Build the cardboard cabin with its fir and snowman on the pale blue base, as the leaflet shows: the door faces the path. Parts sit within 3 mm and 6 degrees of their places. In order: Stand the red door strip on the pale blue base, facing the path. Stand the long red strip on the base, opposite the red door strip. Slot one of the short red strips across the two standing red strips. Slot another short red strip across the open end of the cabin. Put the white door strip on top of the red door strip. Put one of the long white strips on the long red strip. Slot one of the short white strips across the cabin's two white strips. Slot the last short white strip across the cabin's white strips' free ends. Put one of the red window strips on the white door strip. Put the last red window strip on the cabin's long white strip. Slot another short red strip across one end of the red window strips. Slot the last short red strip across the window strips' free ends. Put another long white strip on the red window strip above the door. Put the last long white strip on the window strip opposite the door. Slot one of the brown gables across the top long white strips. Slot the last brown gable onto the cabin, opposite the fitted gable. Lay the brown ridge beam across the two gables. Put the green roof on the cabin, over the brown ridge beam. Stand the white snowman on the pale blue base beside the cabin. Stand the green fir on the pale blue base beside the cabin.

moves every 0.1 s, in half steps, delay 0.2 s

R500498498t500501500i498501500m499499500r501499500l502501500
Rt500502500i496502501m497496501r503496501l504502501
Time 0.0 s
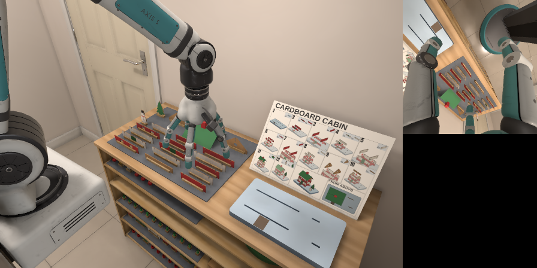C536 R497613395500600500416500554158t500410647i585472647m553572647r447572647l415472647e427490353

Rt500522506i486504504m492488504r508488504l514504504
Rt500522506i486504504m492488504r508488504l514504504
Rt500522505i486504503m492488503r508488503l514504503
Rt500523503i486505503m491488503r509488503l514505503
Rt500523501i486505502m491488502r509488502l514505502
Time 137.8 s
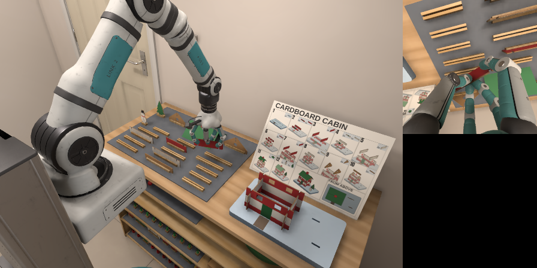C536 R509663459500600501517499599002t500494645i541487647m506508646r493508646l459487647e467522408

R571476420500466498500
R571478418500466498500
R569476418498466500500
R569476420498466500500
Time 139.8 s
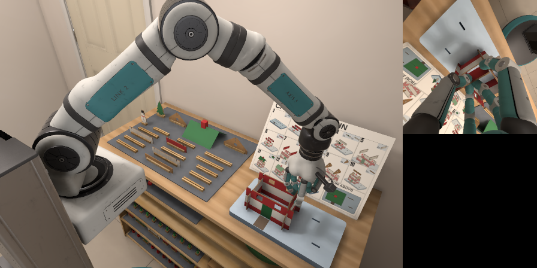C536 R573656388500600500420500561002t500494645i541487647m506508646r493508646l459487647e494531374

hold
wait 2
R496498500
R494498502
hold
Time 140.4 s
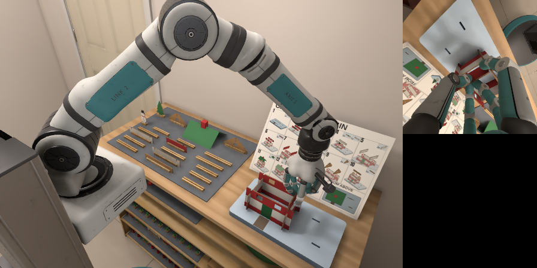C536 R573656388500600500420500561002t500494645i541487647m506508646r493508646l459487647e493530374

hold
hold
R498500500502498504500
R498502500504496508500
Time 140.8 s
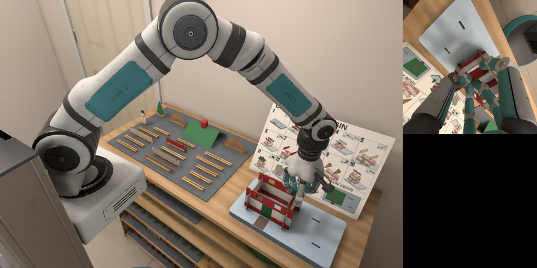C536 R573656388500600500420500561002t500494645i541487647m506508646r493508646l459487647e493530374

R500510498504496506500
R498516498
R498514500500500500500
R496510500
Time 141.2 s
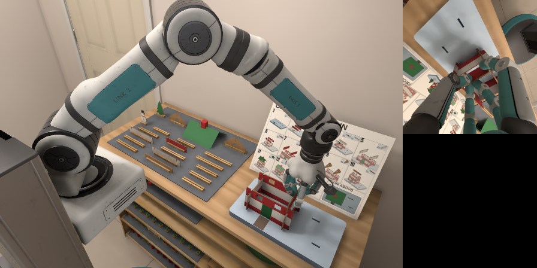C536 R573658388496600502419495559002t500494645i541487647m506509646r493508646l459487647e496533374

hold
R498500500
hold
hold
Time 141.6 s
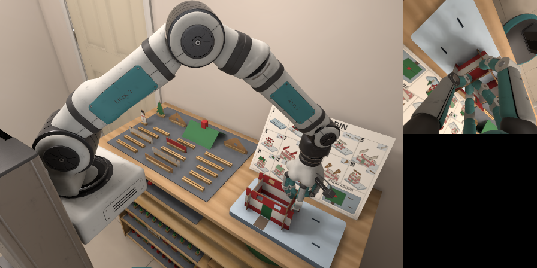C536 R573660388496600502419495559002t500494645i541487647m506509646r493508646l459487647e496534374

hold
R498502498
R498508498
hold
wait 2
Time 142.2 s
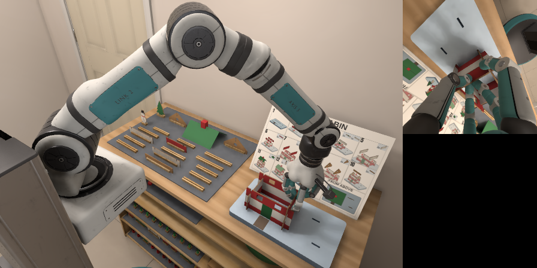C536 R573661388496600502419495559002t500494645i541487647m506509646r493508646l459487647e497535374

R496498500
Rt500492500m503505500r497505500
hold
Rt500492500m503505500r497505500
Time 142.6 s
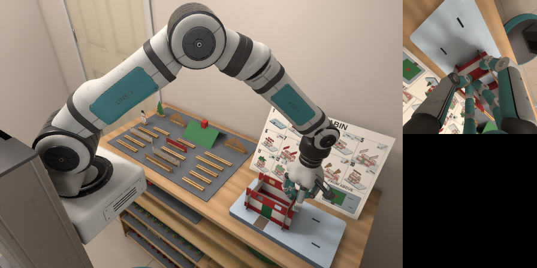C536 R573661388496600502419495559002t500494645i541487647m506509646r493508646l459487647e497535374

Rt500491501m504505500r497505500
Rt500496501m503503500r498503500
Rm502502501r499502501
Rt500501501m500500501
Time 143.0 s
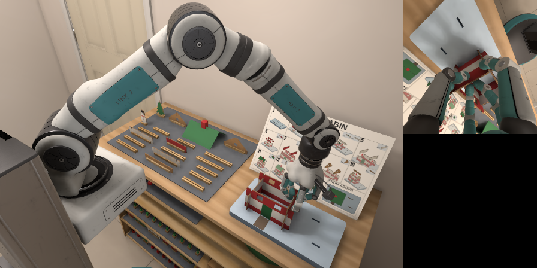C536 R573661388496600502419495559018t500483646i541487647m510514646r490514645l459487647e497535374

hold
Rt500501500
Rt500501500
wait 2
R498478500
R494458504500502500500
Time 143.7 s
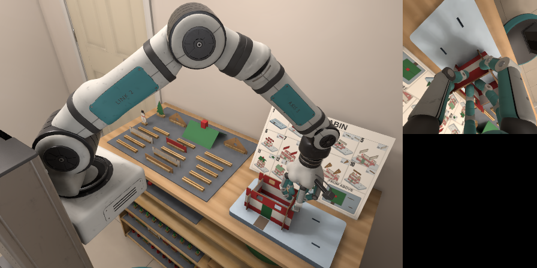C536 R573661388496600502419496559019t500484647i541487647m511515647r489515647l459487647e497535374

R479448515500510500500
R462450532500518500500
R443466553500524500500
R426488568498530500500
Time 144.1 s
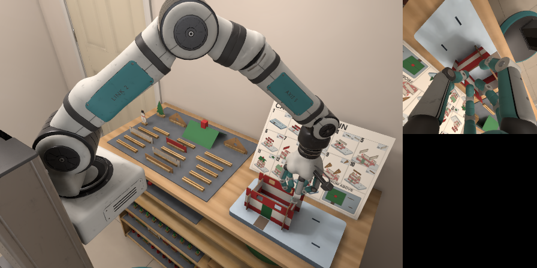C536 R569652391496600502424496565019t500484647i541487647m511515647r489515647l459487647e491528375

R418506574498534502500
R418512576500534500500
R418516576500534500500
R418516574500534500500
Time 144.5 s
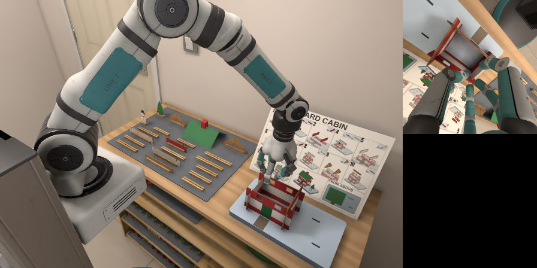C536 R552652407497600502442497581019t500484647i541487647m511515647r489515647l459487647e482521382

R420516574500534500500
R420514574500534502500
R420516574500534502500
R420516574500532500500
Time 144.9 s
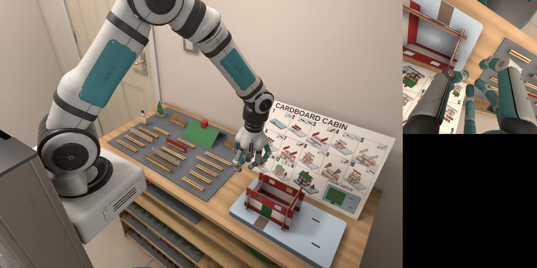C536 R535656424498600502465497594019t500484647i541487647m511515647r489515647l459487647e475518390

R420516574500532500500
R420514574500534500500
R420516574500534500500
R420516574500534500500
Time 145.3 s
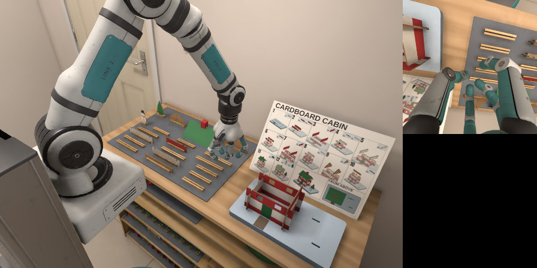C536 R517660441499600501490499599019t500484647i541487647m511515647r489515647l459487647e469518399

R420516574500534500500
R420516572500534502500
R422516572502534502500
R422516574502534500500
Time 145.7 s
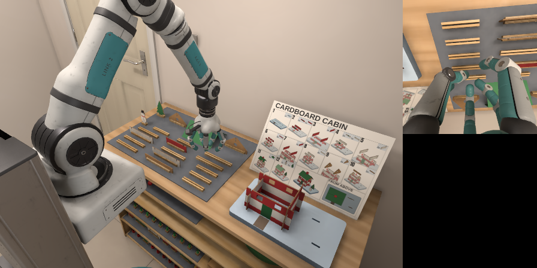C536 R499664457499600500515500599019t500484647i541487647m511515647r489515647l459487647e462520408

R422514574500534500500
R422518574500534500500
R424524572500534500500
R426530566500532502500
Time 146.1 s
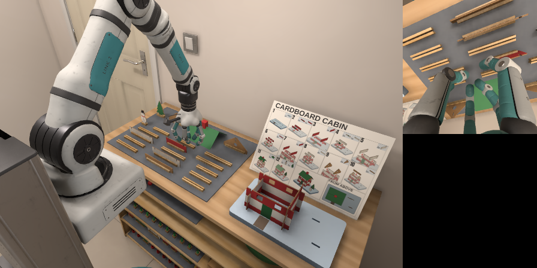C536 R482668474500600500541500591019t500484647i541487647m511515647r489515647l459487647e454524419

R445536551502528502500
R464540532502522500500
R483534515502512500500
R494522504
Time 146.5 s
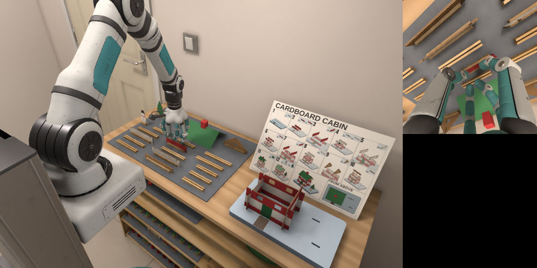C536 R469676486500600500559500581019t500484647i541487647m511515647r489515647l459487647e449531428

R498510500
hold
hold
hold
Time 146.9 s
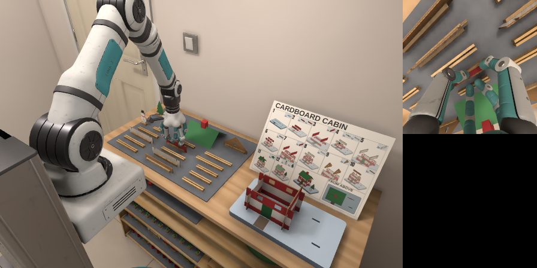C536 R468679487500600500560500580019t500484647i541487647m511515647r489515647l459487647e449534430

hold
R502498496
R504498494
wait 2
R502498498
hold
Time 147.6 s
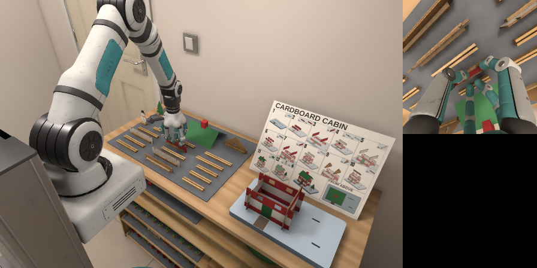C536 R469679487500600500560500580019t500484647i541487647m511515647r489515647l459487647e449534430

hold
R500508498
R500520498
R500522498
R500516498
R500508496
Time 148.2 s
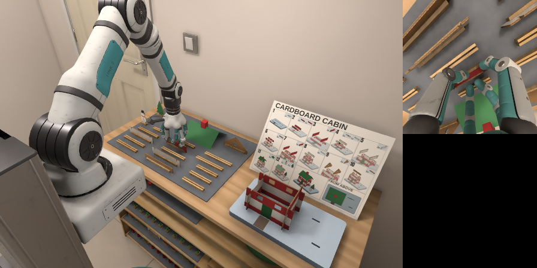C536 R469682487500600500560500580019t500484647i541487647m511515647r489515647l459487647e450536432

hold
hold
hold
Rt500510498m495494498r504494498
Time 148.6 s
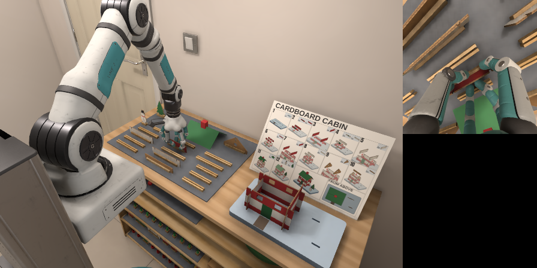C536 R469684487500600500560500580019t500484647i541487647m511515647r489515647l459487647e450537432

hold
Rt500510498m495494498r504494498
Rm495493497r505494498
Rt500504499m495493497r505494498
Rt500506498m495492496r505493497
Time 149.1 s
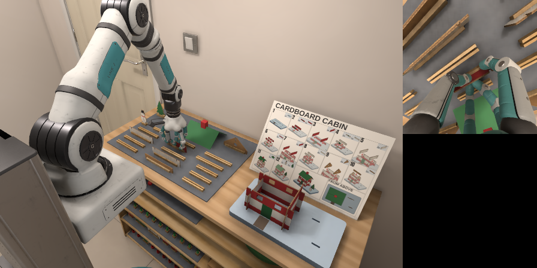C536 R469684487500600500560500580005t500493645i541487647m507510645r492510645l459487647e450537432

Rt500508496r506492495
Rt500509495r508491493
Rt500510494
Rt500511493
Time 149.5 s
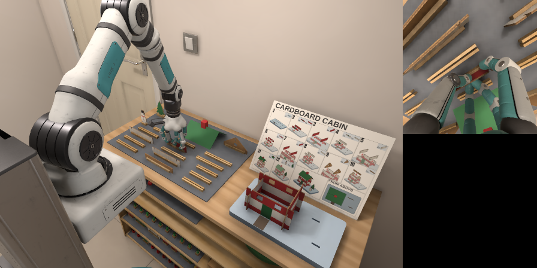C536 R469684487500600500560500580002t500493646i541487647m506508646r494508645l459487647e450537432

hold
hold
R500488498
R500476498
R502464496
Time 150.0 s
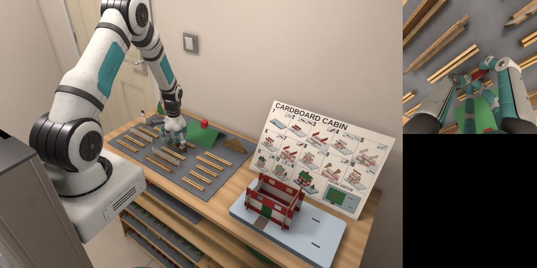C536 R469684487500600500560500580002t500494646i541487647m506508646r494508645l459487647e450536432

R504458492
R521452479500492500500
R538452460500482500500
R553456445500472500500
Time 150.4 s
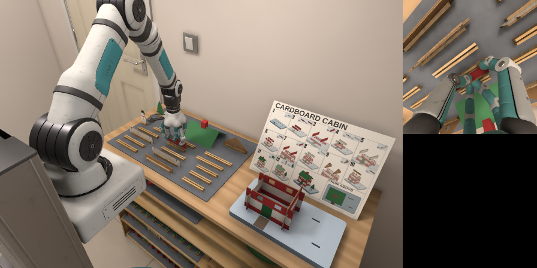C536 R469676486500600501559500580002t500494646i541487647m506508646r494508645l459487647e450530427

R562462435500466500500
R566466432498464500500
R566468432498464500500
R566470432500464500500
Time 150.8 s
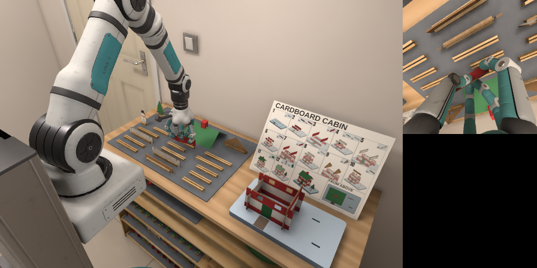C536 R482667474500600501540499592002t500494646i541487647m506508646r494508645l459487647e455522417

R566470432500464500500
R566468432498464500500
R566468432498462498500
R566470430500462498500
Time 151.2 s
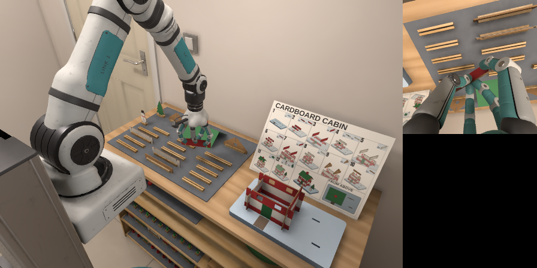C536 R496661459499600501514500599002t500494646i541487647m506508646r494508645l459487647e460517406

R566470430500464500500
R566470432498464500500
R568470434500464498500
R566470432500464498500
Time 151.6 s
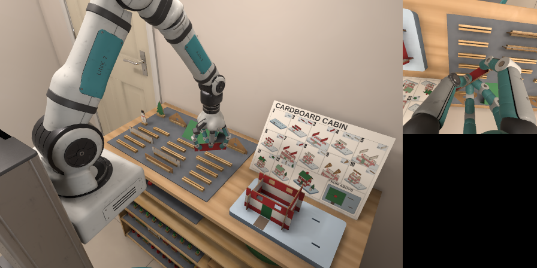C536 R511654444499600501485499599002t500494646i541487647m506508646r494508645l459487647e463514397

R566470432498464498500
R566470432498464500500
R566470432500464500500
R566474432500464498500
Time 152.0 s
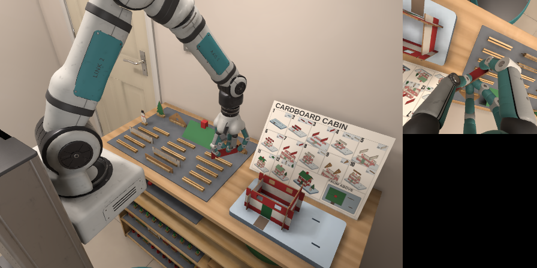C536 R526648429500600500459499591002t500494646i541487647m506508646r494508645l459487647e467513389

R564482431498464498500
R562506435498464500500
R555532441500464500500
R536548460500470498500
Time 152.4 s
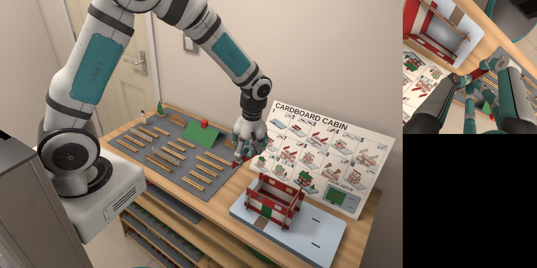C536 R541643415500600500435500576002t500494646i541487647m506508646r494508645l459487647e472514383

R515548481500476498500
R504536494
R500522498
R498510498
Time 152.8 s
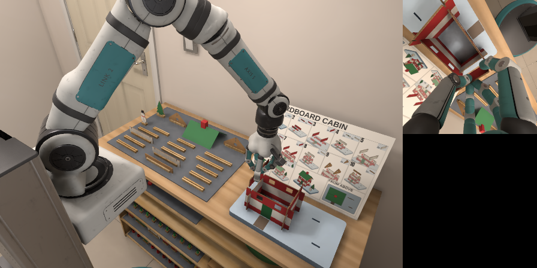C536 R548653408499600501421499561002t500494646i541487647m506508646r494508645l459487647e480519383

hold
hold
hold
hold
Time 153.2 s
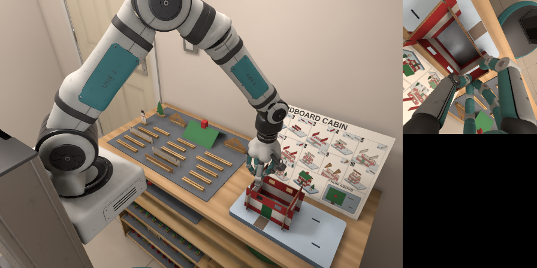C536 R548656407500600501421499561002t500494646i541487647m506508646r494508645l459487647e481520383

R498498500
R496498502
R496498500500498500500
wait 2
R498498500
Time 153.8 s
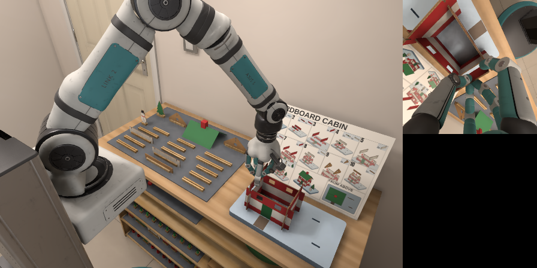C536 R547656408500600500420499560002t500494646i541487647m506508646r494508645l459487647e481520383

hold
R498500500496502498500
R498504500494504498500
R498510500
R498514500
R498516498
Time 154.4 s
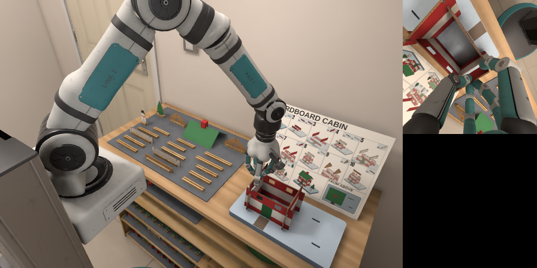C536 R547657408501600498421502562002t500494646i541487647m506508646r494508645l459487647e481521384

R498514498
hold
hold
hold
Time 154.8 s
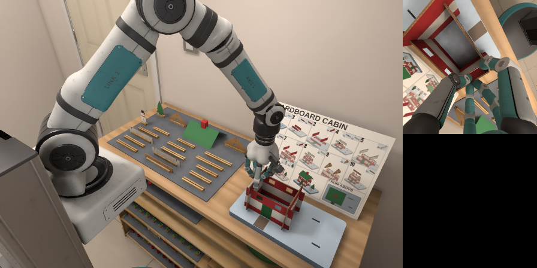C536 R547660408500600498421502562002t500494646i541487647m506508646r494508645l459487647e483522385

R498504500
R498508500
R498506500
hold
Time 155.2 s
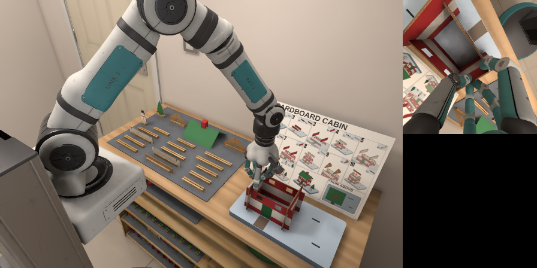C536 R547661408501600498421502562002t500494646i541487647m506508646r494508645l459487647e483523385

hold
hold
Rt500492500m503505500r497505500
hold
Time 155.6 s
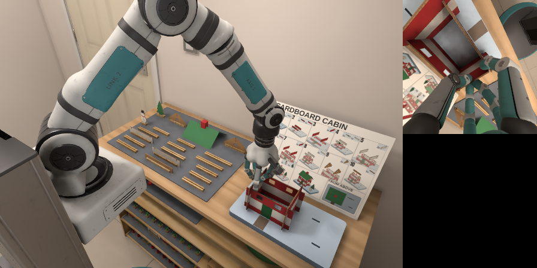C536 R547661408501600498421502562002t500494646i541487647m506508646r494508645l459487647e483523385

Rt500492500m503505500r497505500
Rt500492500m503505500r496505500
Rt500496501m502503501r497503501
Rt500499501r498502501
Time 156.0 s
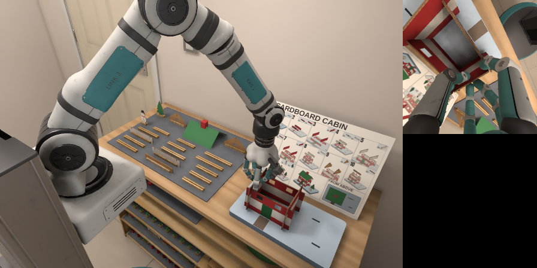C536 R547661408501600498421502562015t500485646i541487647m510513645r491513645l459487647e483523385

Rr500501501
hold
hold
R498482498
R496466500500502500500
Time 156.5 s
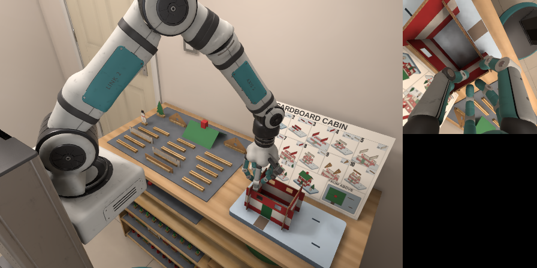C536 R547661408501600498421502562020t500484647i541487647m511515646r489515646l459487647e483523385

R486454507500510500500
R471452516500518500500
R450466531500526498500
R432484542500534500500
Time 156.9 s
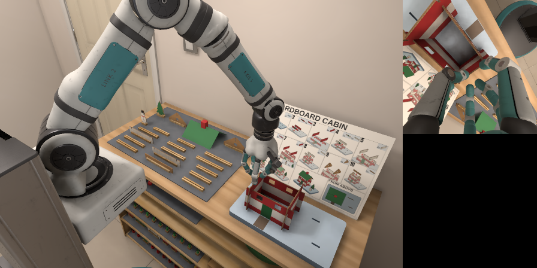C536 R544653410501600498426502567020t500484647i541487647m511515646r489515646l459487647e477518384

R423500548500536500500
R423512548502536500500
R423518548502536500500
R425518548502536500500
